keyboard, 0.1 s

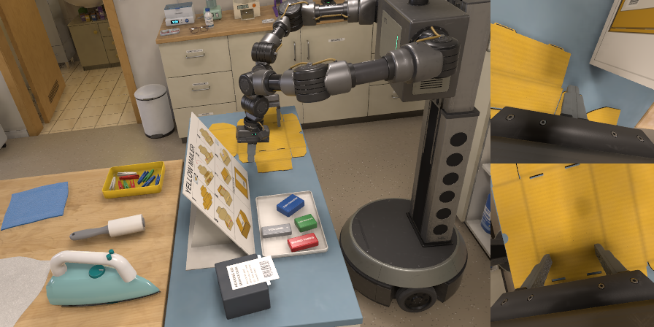R 0 864 1533, 1 93 -37, -100 0 -4, 82. L -70 855 1291, -17 98 -8, -97 -18 -15, 0. Base. Camera 882, -6 56 83, 99 11 0

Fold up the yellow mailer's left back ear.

R> f4
